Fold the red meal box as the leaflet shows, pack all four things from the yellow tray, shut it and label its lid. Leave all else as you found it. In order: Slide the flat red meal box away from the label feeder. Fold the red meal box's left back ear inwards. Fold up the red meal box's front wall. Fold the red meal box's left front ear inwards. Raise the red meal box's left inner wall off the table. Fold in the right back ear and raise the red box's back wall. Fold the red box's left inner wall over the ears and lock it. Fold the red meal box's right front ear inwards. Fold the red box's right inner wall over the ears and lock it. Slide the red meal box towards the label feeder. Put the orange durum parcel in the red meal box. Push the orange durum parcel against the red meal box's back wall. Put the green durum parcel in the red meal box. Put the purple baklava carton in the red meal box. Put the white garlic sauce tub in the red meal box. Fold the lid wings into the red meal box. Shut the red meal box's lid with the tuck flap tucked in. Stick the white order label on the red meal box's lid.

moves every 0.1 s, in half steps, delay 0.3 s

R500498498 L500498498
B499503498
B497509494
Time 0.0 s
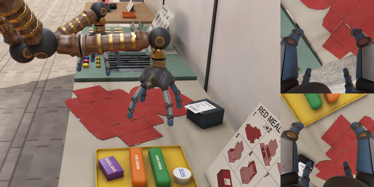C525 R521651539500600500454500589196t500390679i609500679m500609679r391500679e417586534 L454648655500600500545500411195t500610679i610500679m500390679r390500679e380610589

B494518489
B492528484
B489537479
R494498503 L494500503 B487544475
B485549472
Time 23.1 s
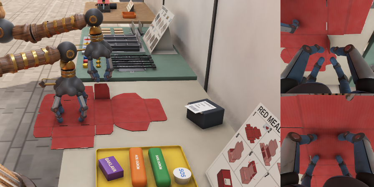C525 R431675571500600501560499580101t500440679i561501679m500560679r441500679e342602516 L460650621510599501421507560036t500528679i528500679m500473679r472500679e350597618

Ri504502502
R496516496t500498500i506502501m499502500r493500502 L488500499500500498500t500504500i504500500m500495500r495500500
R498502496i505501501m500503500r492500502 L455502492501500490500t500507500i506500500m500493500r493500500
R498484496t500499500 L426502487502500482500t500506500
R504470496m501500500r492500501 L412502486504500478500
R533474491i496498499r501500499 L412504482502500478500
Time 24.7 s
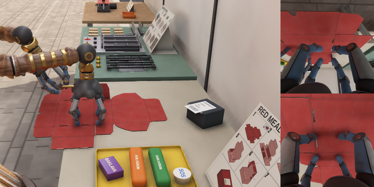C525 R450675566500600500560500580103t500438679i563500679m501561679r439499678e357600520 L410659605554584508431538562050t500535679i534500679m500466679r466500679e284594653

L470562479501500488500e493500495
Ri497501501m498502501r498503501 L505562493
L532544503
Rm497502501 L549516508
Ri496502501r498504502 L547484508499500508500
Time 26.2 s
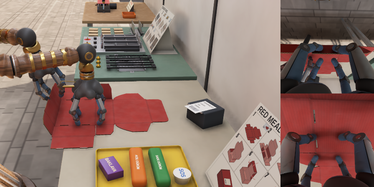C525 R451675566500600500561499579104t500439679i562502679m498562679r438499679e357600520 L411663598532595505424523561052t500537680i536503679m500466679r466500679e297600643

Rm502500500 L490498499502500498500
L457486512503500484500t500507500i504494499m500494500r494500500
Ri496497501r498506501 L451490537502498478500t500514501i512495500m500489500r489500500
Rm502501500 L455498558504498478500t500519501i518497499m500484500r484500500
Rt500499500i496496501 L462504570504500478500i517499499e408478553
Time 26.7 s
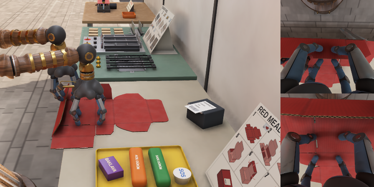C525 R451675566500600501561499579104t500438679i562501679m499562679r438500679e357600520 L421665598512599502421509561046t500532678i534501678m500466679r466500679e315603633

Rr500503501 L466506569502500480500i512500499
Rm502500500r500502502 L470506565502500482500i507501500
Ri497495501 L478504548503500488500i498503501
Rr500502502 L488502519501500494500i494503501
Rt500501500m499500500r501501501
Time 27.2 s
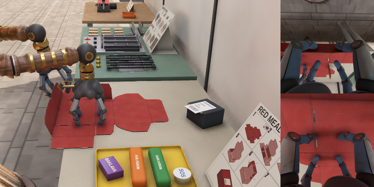C525 R451675566500600501561499579105t500438679i562501679m500562679r437502679e358600521 L411664613531595504424523561082t500552679i556496678m500450679r450500679e291598646

hold
hold
Rr501501501
Ri497495501
L502500496
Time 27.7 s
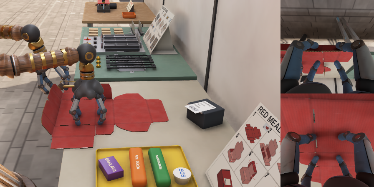C525 R451675566500600500561500579104t500438679i562501679m501562679r437501679e358600521 L408664620537593505426527561084t500552679i553500679m500449679r449500679e283595649

Rr502501501
hold
Li499500500
Rr502500501
L502498498500500504500
Rr503500501 L514500499498500522500e555520487
L526502500496500541500e603532466
L530500493499514536500
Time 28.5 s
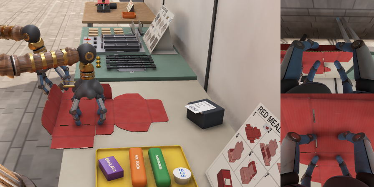C525 R451675566500600500561499579104t500438679i562500679m500562679r437501679e358600521 L408665620537593505425527561084t500552679i552500679m500449679r449500679e284595649

R491522493 L527498489502534524500
Rr503500500 L521498484505548512500
Ri496496500 L514498481508554503500t500499500i499498500
L512498477508556501500i499499500
L512498473508556501500
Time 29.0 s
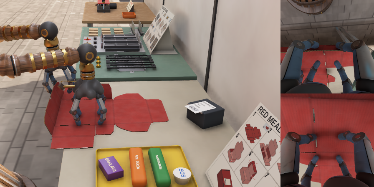C525 R452675566500600500561499579104t500438679i562500679m500562679r438500679e358600521 L413665619513599501429509570084t500552679i552501679m500449679r449500679e303601643

Rr504500501 L513498465506556501500
Rt500499500 L510500459506554501500t500498499
Rm500499500 L507500447506546499500t500497499
L506498437504534500500
Ri498498501 L508498433i501500500
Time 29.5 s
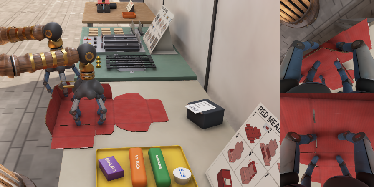C525 R451675566501600500561499579104t500439679i561499678m500562679r437501679e358600521 L417665612512599502475501597085t500553679i551500679m500449679r449500679e309602641

Rr504499500 L510500433498496500500i500501500
Ri498499502m499499500 L509500441496472498500i499500500
L506498451494454499500t500498500
Rm499498500 L501484470494454501500
Rm500499500 L497468488494460503500
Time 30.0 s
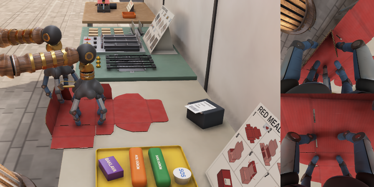C525 R451675566501600500561499580104t500439679i561498678m500562679r438501679e357600520 L419665596512599502499498600084t500552679i553500679m500449679r449500679e316602636

Ri498499501r504498501 L496450496494458503500i497499499
Ri498500501 L494440499494454505500i496498499
L496456500496468504500i496498499
Ri499500501 L498482500t500501500i499500500
L498498500
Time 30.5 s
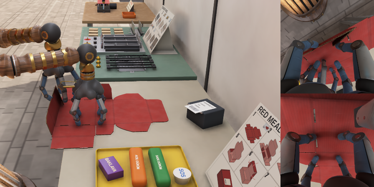C525 R451675566500600501560499580104t500438679i561499679m500561679r438501678e358600520 L419658589511599501459503591082t500550679i554501679m500449679r449500679e319603633

Ri499500501 L498500500500500500500i501501500
Lt500501500
Rr504497501
Ri499501501 L500500500
hold
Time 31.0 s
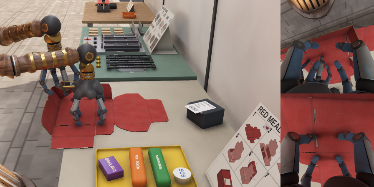C525 R451675566500600501560499580104t500438679i562499679m500561679r438501679e358600520 L419653589509600501446504584083t500551679i551500679m500449679r449500679e321603632

hold
Rr503497501 L497494536495474488500
L495486573490448475500
L490484589489440471500
Ri498501501 L490486587489442469500t500498500i497500500m500503500r502500500e415486556
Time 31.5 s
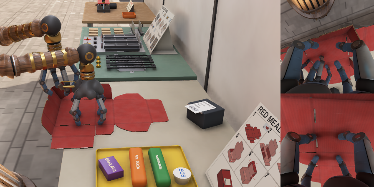C525 R451675566500600500560499580104t500438679i562499679m500561679r439501679e358600521 L419652589510600501444505583084t500552679i552500679m500449679r449500679e321603632

Rr503496500 L490492583485444467500t500492500i492500500m500508500r508500500e407480557
Ri499502501 L486496584483446467500t500488500i488500500m500512500r512500500e398472549
L478500584481452464500t500488500i488500500m500512500r512500500
Rm500501500 L471506581476458460500t500488500i488500500m500512500r512500500
L465510581474460456500t500488500i488500500m500512500r512500500
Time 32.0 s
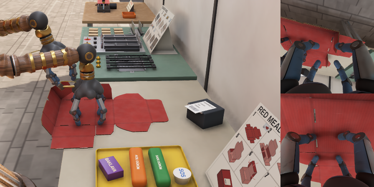C525 R451675566501600500560499580104t500438679i561499678m500561679r438500679e357600520 L417649613537593502414533539074t500547679i547500679m500453679r453500679e298600646

Ri500502502 L463512582472460454500t500498499i497500499m500504499r503500499
L462520572472464456500t500492496i486500494m500514494r514500494
Rm501501500 L463528562472468456500t500497500i496500500m500504500r504500500
Rr504496501 L464538547472472458500t500496499i494500498m500506498r506500498
Ri501503501 L463548534472480460500t500490496i486500493m500515493r514500493
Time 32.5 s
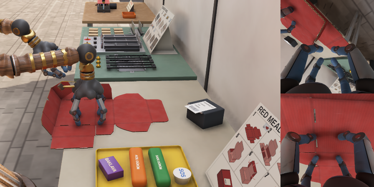C525 R451675566500600500560499580104t500438679i561499679m500561679r438500679e358600521 L410651636568573503427568492044t500532678i532500678m500468678r468500678e264586653

L464554525472484460500t500501502i502500502m500498502r498500502
L464558523472484460500t500501501i500500501m500500501r500500501
L466560521470484459500t500506503i509500505m500491505r491500505
Ri501503502 L472556521470490461500t500502501i504500502r496500502e534526497
Rr504495501 L482548522475506468500e544528540
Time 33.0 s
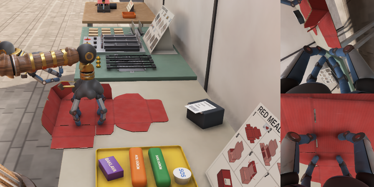C525 R451675566500600500560499580105t500438679i561500679m500562679r438500679e358600521 L402661648590544504462582457026t500525677i522500675m500479676r478500675e249577641

L492542519480520476500m500498501r499500501e554530565
L500538518480528480500e566532566
Rr504495500 L506534518480534480500e582536561
L511532515482538482500e599540551
Ri502503501 L509524509487530487500e585532532
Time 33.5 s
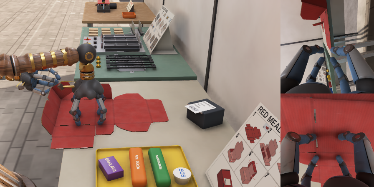C525 R451675566501600500560499580105t500438679i561500679m500562679r438500679e358600521 L396674653599514493484576437036t500528679i527500678m500473679r472500679e259584645

L504512502493514495500
L502502498500504498500
Ri502503502m499500500r502498501
Ri502503502
Rr501498501
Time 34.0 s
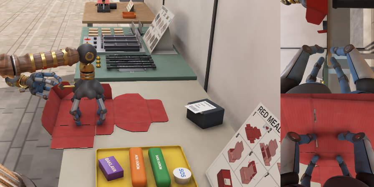C525 R451675566500600500560500580105t500438679i561499679m501562679r440498678e358600520 L397680656595500468477570433036t500528679i527500678m500473679r472500679e279592657

Ri503503502r501499501
hold
L504500498
Rr500499501 L526500494
Rr500500501 L549498489
Ri504503502 L559498485
Rr500500501 L554500481t500498500i498500500m500503500r503500500
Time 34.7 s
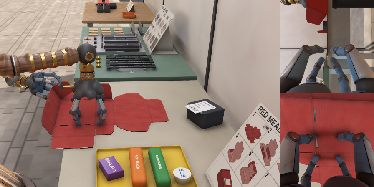C525 R451675566500600500560500580105t500438679i561500679m500562679r440499679e358600521 L398680655595500468478571433036t500528679i527500678m500473679r472500679e280592657

Rr499500501 L533500487t500492500i493500500m500508500r508500500
L513500493t500489500i489500500m500512500r512500500
L502496498504500502500t500488500i489500500m500512500r512500500
Rm500499500 L500492498512502501500t500495500i495500500m500506499r506500499
Ri505503502r498501502 L498482496532502503500t500495500i495500500m500505499r505500499
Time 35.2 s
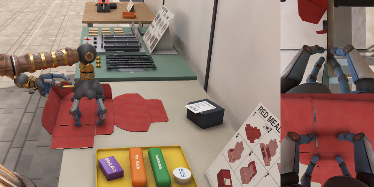C525 R451675566500600500560500580105t500438679i561500679m500562679r440499678e358600520 L411680652595500468478571433031t500525679i525500679m500475679r475500679e287595656

L501468492551502507500t500496498i494500497m500507496r507500496
L499462488559504509500t500491495i486500492m500515492r515500492
L501462486561506508500t500487491i479500486m500521487r522499486
Rr497501501 L501468484561506510500t500490493i483501489m500517489r519499488
L500470478561506510500t500491495i485501491m500515491r517498490
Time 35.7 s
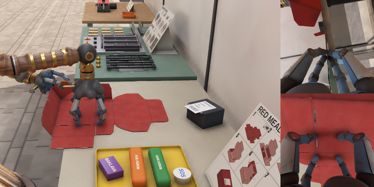C525 R451675566500600500560500580104t500438679i561500679m500562679r440499679e358600520 L411677652594510468474584451007t500514679i515500679m500487678r485500679e278591657

L502472474561508512500i486502491
Ri506503502r496501502 L503476472560508515500t500490494i485502491r518497489
Rm500501500 L503480470554506515500
L505484469550506516500t500491494i486503492m501514492r517496490e528476588
Ri507502502 L507488467550506518500e543486576
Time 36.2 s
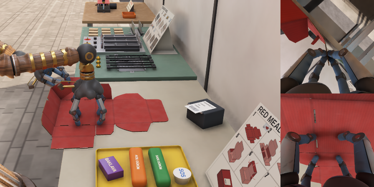C525 R451675566500600500560500580104t500438679i561500679m500561679r439500679e358600521 L412669648590537477464593507003t500512677i513499677m500490677r487502678e264582664

L507490465554506521500e553502551
L507492461557504525500e558520521
Rr495501501 L506496459557502529500e566536496
L506496459555500531500m500512492r516495490
L506488457551498529500
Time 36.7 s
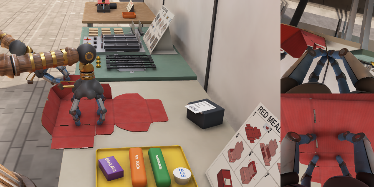C525 R451675566500600500560500580105t500438679i561500679m500562679r439500679e358600521 L412664642582557497452571552003t500512677i513500677m500490677r488502677e270578682

Ri508502502r494501502 L508474453545496526500
L507456449538496523500t500490494i486504491m499513493r515494491
L507446443532496515500
Rm500500501 L506450437525496508500
Rr493502502 L508460429520498504500e555530443
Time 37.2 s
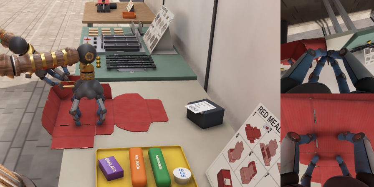C525 R451675566500600500560500580105t500438679i561500679m500562679r439500678e358600520 L414661633566569529440525576003t500512677i513500677m501490676r489502677e287589674

L509472423518498504500e559528440
Ri508503502r492502502 L507482427516498503500t500495497i492502496m499507496r508497496
L506490437512500503500t500499500i500499500m499500500r500501500
L504496457508500501500t500501500i501500500m500499500r499500500
Ri509503502 L502498480t500501500i501500500m499498500r498500500
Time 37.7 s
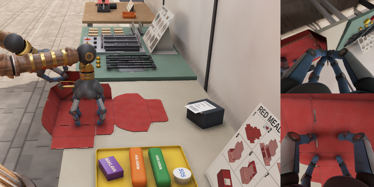C525 R451675566500600501560499580104t500438679i561500679m500562679r440500679e357600520 L415648618560565546437502578003t500512677i513500677m501490677r489502677e301597659

Rm499500500r491502502 L489488485t500502499i501500499m499498499r498499499
L467468473t500502499i502500499m499498499r498499499
L459456466t500507499i507500500m499490500r492499500
Rr490502502 L463460467t500508500i507500501m499490501r492499501
L474474476t500506501i506500502m499492502r493498502
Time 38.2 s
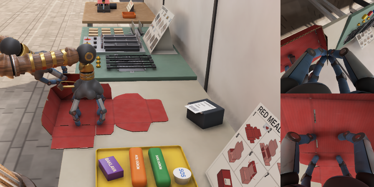C525 R451675566500600501560499580104t500438679i561500679m500562679r440500679e357600520 L415646608559562551437497578009t500516678i515500678m501487677r486502678e307600651

L489488489t500502501m500496502
Lt500500501i502500501
Rm499499499r489501502
Ri510502501 Lr499500500
Ri510502502m500499500
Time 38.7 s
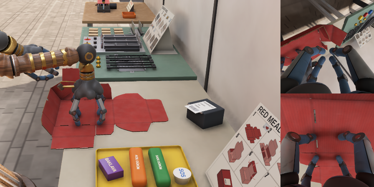C525 R451675566500600501560499580105t500438679i561500679m500562679r440500679e357600520 L407637601560562550437497578027t500524678i522500679m500477678r477500678e307600651

R493516495502500500500t500503500i502501501m501498500r497501501 L504502498496498504500t500503500i503500500m500497500r497500500
R504492480512500503500t500508500i493500501m501492501r507500501 L523510492480494520500t500508500i509500500m500492500r492500500
R516464460526502504500t500512500i489499500m500489500r511499500 L547518486461488536500t500513500i514500500m500486500r487500500
R538442432547504506500t500512500i487499499m500488500r512499499 L558520481454484544500t500516500i517500500m500483500r483500500
R550442407563502508500t500512500i487500499m500488500r513500499 L558520479452484547500t500517500i518500500m500481500r481500500
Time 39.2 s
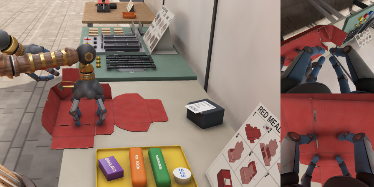C525 R451675565500600502560498580101t500440679i562501679m500560678r440501679e357600520 L408638601557566549436497577030t500525679i525500679m500475679r475500679e307600650

R554462405569494504500t500512500i488500500m500488500r512500500 L556522481450484545500t500517500i519500500m500481500r481500500
R552484415564486496500t500512500i488500500m500488500r511500500 L555524485452486543500t500517500i519500500m500481500r481500500
R546506432553478487500t500512500i488500500m500488500r511500500 L543532490463490534500t500512500i513500500
R539522446545474482500t500511500i488500500m500488500r512500500 L530544495472492523500
R529524461537476483500t500505500i489500500m500495500r510500500 L516560499481494514500
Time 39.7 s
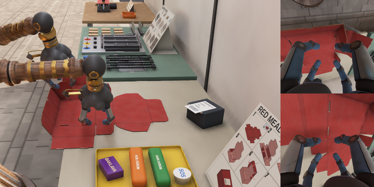C525 R463663546495587550559462571064t500459679i544500679m500543679r457500679e361600514 L423646594517597518426500567081t500550679i550500679m500450679r450500679e321603632

R520518472525482486500t500504500i495500500m500494500r505500500 L504580500
R510512483513490491500t500504499i495500498m500494498r505500498 L498592500
Rt500512495i485500492m500482492r515500492 L494594503
Rt500502499i496500499m500497499r503500499 L496578502500500498500
Rt500497501i503500502m500504502r497500502 L496552502
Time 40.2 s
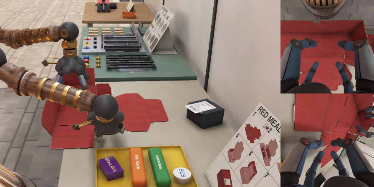C525 R472668535492564576538431562039t500471679i529500679m500530679r471500679e380594507 L429663592499600500422499563100t500560679i560500679m500440679r440500679e331602626

R498500502500500500500 L496528502501500492500
L492522503503500484500r500499501
Rt500499501 L490522503504500478500m499499501
L490520503504500474500i500498501r500498501
R500498502 L490520503503500472500r500498501
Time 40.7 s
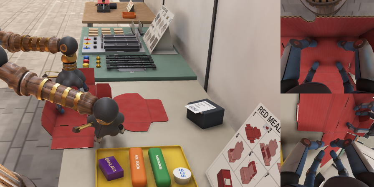C525 R472668534492563577537430561034t500473678i527500678m500527678r473500678e382593506 L429675592503600500422502563099t500560679i560501678m500441678r440501678e330602627

L492520503503500472500i500498502
R499498510 L494520505502500476500m499498501r500498501
R496498526 L498522504i500498502
R496498543 L500522504501500494500r500498501
R497500551 Lt500501501i500498502
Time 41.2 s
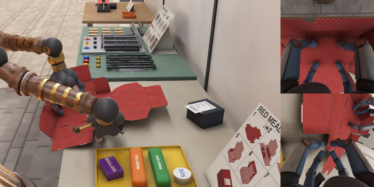C525 R472668535492563577537430561036t500473679i528500678m500528678r473500678e382592506 L428675592524597503424517563099t500560678i560501678m500441678r440501678e318602635

R496496543498504504500 L504522504500500502500m500498501r500497501
R496492522495508512500 L506524503499500512500
R499490510493510517500 L506524503498498520500t500501501i500498502
R505490510492512519500 L506526503498498522500
R507492515490514521500 L506526503498500522500
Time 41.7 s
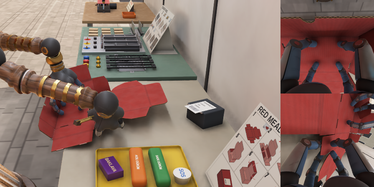C525 R471667545492564576540432562036t500473679i528500678m500528678r472500678e379594509 L428675592524597502424517563099t500559679i560500678m500440679r440501679e316602636

R506492522488516521500r501501500 L504528504498500522500t500501501i500497502r500497502
R503484534485516515500r502501500 L502526504500500518500
R497472553482516506500 Lt500501501
R492470567482512500500 Lt500501500
R489480575486506497500r502502500 Lt500500499i500495501m498497501r498495501
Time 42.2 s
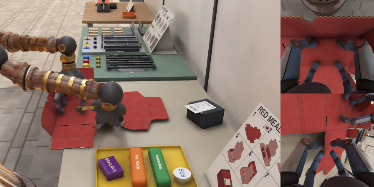C525 R473665549489570571560448561036t500472679i528500678m500528678r471499679e380594511 L429675592501600500422501562099t500560679i560501679m500441679r440501679e329602627

R491502575492500499500 L494526503
R492526571496500498500r503501499 Li500496501
R495538557
R494542541r501500499
R496516520496500500500r499500500 Lt500499500
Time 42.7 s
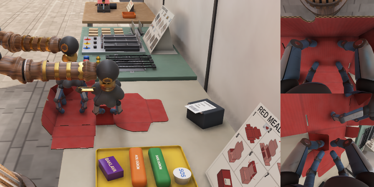C525 R471662567493579561565457563036t500472679i528500678m500528678r472501679e373596517 L429675592500600499422501563100t500560679i560501679m500440679r441501679e331602626

R498470500486500499500r499499500 Li500495501m498497500r498495502
R502442480474500496500t500499500
R502444458459498496500
R504460457461500495500r499500500
R504482480480500498500
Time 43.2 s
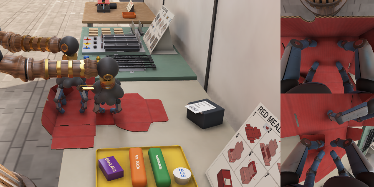C525 R470664573494583555564461566036t500473679i528500678m500528678r473500679e373596519 L429675592500600499422501563100t500560679i560500679m500440679r441500679e331602626

Lm499499501
hold
Lr497495502
hold
hold
